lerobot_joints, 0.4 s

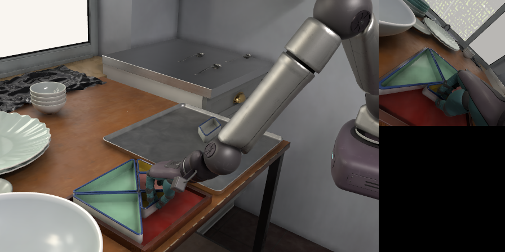R joints -59 53 -13 98 99 -32 -45, 513 322 860, 19 -6 -98, 96 -17 20, 0, tips 15 37 124, 24 51 126, 6 51 126, -10 43 56, -22 42 51. Torso joints 713. Base. Camera 166 1031 1435, 33 -84 -42, -91 -40 8
{"j1.pos": -58.7, "j2.pos": 52.9, "j3.pos": -13.5, "j4.pos": 97.8, "j5.pos": 98.9, "j6.pos": -32.3, "j7.pos": -45.3, "grip.pos": 0, "thumb_x.pos": 14.8, "thumb_y.pos": 37.2, "thumb_z.pos": 124.4, "index_x.pos": 23.7, "index_y.pos": 51.4, "index_z.pos": 125.6, "middle_x.pos": 5.6, "middle_y.pos": 51.3, "middle_z.pos": 125.9, "ring_x.pos": -9.9, "ring_y.pos": 43.2, "ring_z.pos": 55.7, "little_x.pos": -21.5, "little_y.pos": 41.5, "little_z.pos": 51.0, "t1.pos": 712.6, "forward.pos": 0.0, "left.pos": 0.0, "turn_left.pos": 0.0}

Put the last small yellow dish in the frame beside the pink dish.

{"j1.pos": -58.7, "j2.pos": 52.9, "j3.pos": -13.5, "j4.pos": 97.8, "j5.pos": 98.9, "j6.pos": -32.3, "j7.pos": -45.2, "grip.pos": 9, "thumb_x.pos": 14.8, "thumb_y.pos": 31.1, "thumb_z.pos": 124.7, "index_x.pos": 24.3, "index_y.pos": 57.3, "index_z.pos": 125.7, "middle_x.pos": 5.9, "middle_y.pos": 57.2, "middle_z.pos": 126.2, "ring_x.pos": -10.0, "ring_y.pos": 43.5, "ring_z.pos": 55.5, "little_x.pos": -21.1, "little_y.pos": 41.5, "little_z.pos": 51.0, "t1.pos": 712.6, "forward.pos": 0.0, "left.pos": -0.1, "turn_left.pos": 0.0}
